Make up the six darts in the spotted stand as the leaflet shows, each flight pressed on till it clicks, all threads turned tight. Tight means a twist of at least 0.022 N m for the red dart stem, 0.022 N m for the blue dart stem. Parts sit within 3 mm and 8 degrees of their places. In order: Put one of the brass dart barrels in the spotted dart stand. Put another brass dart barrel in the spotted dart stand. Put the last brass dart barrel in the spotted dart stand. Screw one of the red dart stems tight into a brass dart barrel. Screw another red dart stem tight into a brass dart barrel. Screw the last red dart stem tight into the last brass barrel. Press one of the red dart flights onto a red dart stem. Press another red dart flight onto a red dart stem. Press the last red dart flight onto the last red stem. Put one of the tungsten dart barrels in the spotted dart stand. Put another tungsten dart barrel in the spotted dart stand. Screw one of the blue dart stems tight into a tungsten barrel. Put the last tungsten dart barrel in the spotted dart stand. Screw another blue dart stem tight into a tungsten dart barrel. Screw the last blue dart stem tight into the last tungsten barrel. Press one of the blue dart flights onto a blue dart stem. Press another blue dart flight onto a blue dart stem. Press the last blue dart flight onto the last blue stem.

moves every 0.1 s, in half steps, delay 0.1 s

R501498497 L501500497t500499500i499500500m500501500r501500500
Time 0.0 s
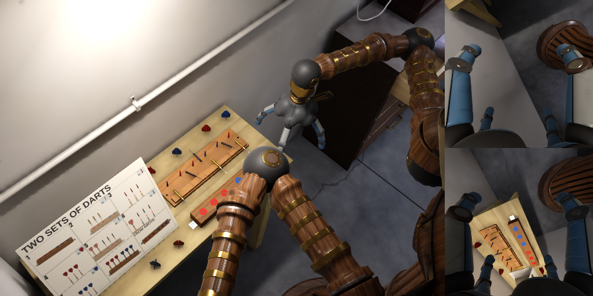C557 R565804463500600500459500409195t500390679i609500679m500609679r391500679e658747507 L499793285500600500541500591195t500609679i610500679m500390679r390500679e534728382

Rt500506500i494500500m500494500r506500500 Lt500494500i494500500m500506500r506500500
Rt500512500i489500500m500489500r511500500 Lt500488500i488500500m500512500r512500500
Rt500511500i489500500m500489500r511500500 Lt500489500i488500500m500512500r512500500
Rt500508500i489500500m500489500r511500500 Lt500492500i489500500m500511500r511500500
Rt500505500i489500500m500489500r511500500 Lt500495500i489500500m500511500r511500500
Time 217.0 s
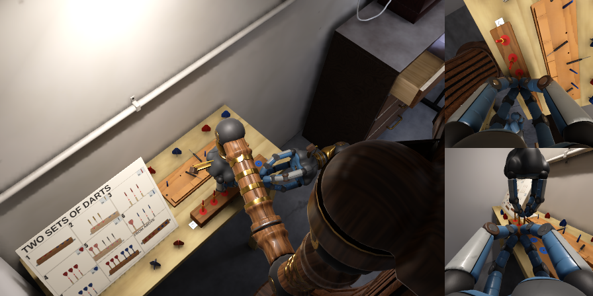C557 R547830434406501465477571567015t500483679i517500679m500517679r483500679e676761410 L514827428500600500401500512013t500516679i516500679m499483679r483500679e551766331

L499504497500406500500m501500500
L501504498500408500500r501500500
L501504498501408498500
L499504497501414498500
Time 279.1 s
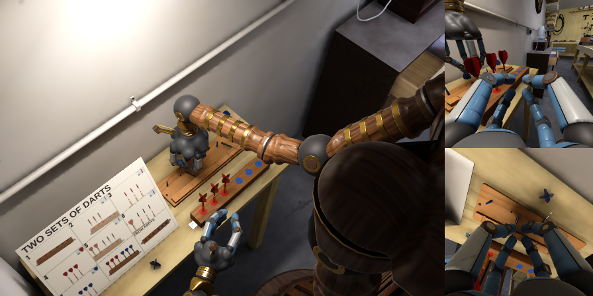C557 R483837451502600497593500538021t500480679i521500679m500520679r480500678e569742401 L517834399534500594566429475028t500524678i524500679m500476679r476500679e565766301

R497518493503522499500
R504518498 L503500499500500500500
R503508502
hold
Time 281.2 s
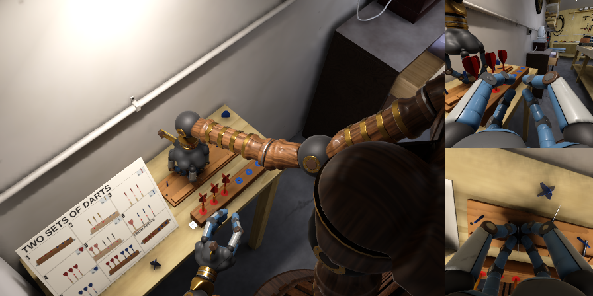C557 R483848450498600501597502523021t500480679i521500679m500520679r480500678e571743402 L517834399534500594566429476028t500524678i524500679m500476679r476500679e565766301

R506498499
hold
hold
hold
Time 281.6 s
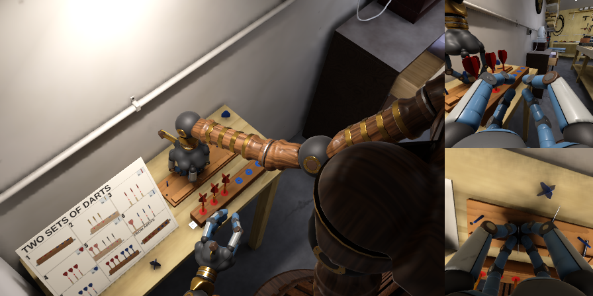C557 R483848450498600501597502524021t500480679i521500679m500520679r480500678e571744402 L517834399534500594567429476028t500524678i524500679m500476679r476500679e565766301

Rt500505500i494500500m500494500r504500500
hold
Rt500505500i494500499m500494499r505500500
Rt500505500i494500499m500494499r505500500
Rt500505500i494500500m500494500r505500500
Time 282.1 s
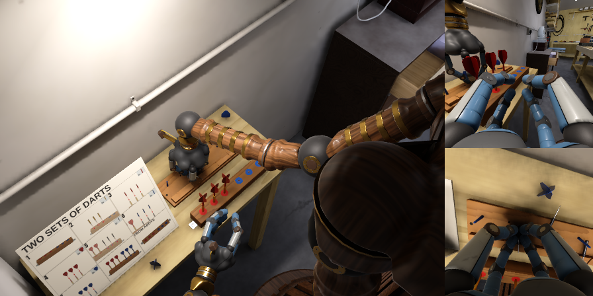C557 R483848450498600501597502524010t500485679i515500679m500514679r484500679e571744402 L517834399534500594567429476028t500524678i524500679m500476679r476500679e565766301

Rt500505500i495500500m500495500r505500500
Rt500505499i494500499m500500499r506500499
Rt500506499i494500499r507500499
Rr508500499
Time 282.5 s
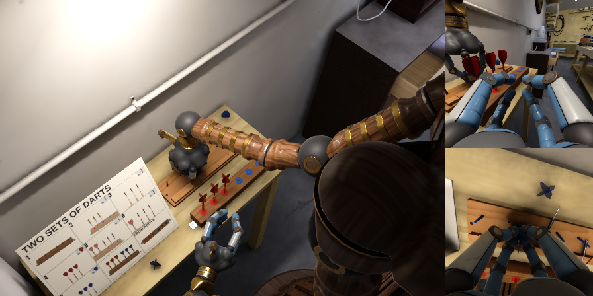C557 R483848450498600501597502524004t500489680i512500681m500513680r487500680e571744402 L517834399534500594567429476028t500524678i524500679m500476679r476500679e565766301

Rt500505497i492499496m500492497r507500496
Rt500507496i489500493m500487495r511500493
Rt500506496
hold
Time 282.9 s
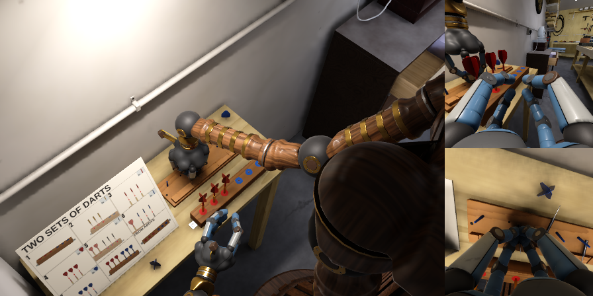C557 R483848450498600501597502523001t500491680i510499680m501511679r488501680e571744402 L517834399534500594567429476028t500524678i524500679m500476679r476500679e565766301

hold
R503498499t500508496i487501493m499488494r512499494
R503494499t500509495i485500492m499487493r513499493
R503490499t500510495i484500491m500486492r514499492
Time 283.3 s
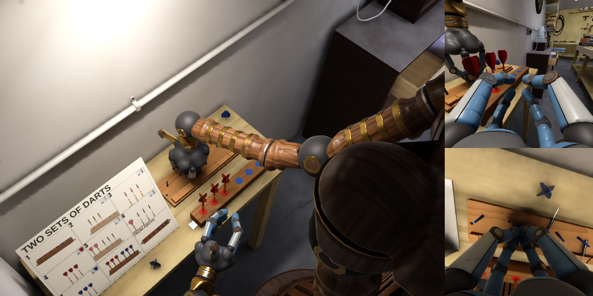C557 R483847450498600501597502524000t500491680i511500681m500510680r489501680e571744401 L517834399534500594567429476028t500524678i524500679m500476679r476500679e565766301

R503484499t500510494i483500490m500485491r515499491
R503480499t500511493i482500489m500484490r516499490
R504476498t500512493i481500488m500483489r517499489
R504474501t500512493i480500488m500482489r518499489
